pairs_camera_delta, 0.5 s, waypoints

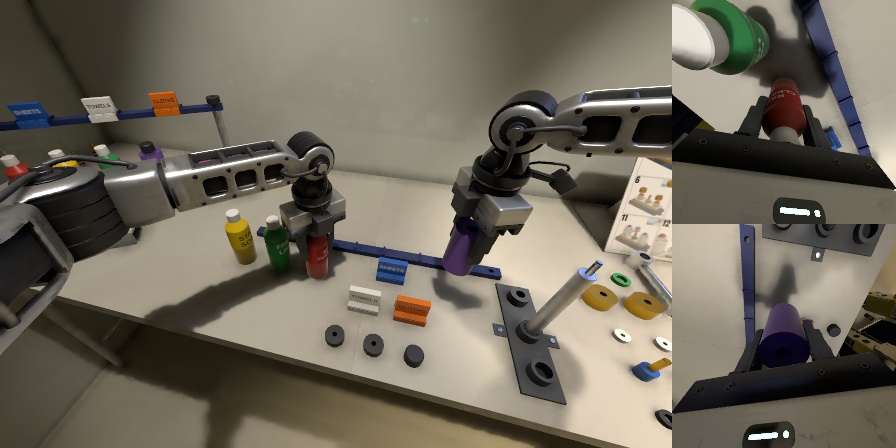R 222 35 457, 0 74 67, 12 66 -74, 51. L -41 51 551, 0 75 67, 86 -34 38, 46. Base. Head 0 42. Camera 486, 0 -74 -67

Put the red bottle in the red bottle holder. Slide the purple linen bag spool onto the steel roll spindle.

R: position x=-55 y=-18 z=-11 rotation rx=-0.1 ry=-2.6 rz=-2.4 grip=-4 | L: position x=-2 y=-73 z=-65 rotation rx=+0.1 ry=-0.3 rz=-0.4 grip=-4 | base forward=+0 left=+0 turn_left=+0.0
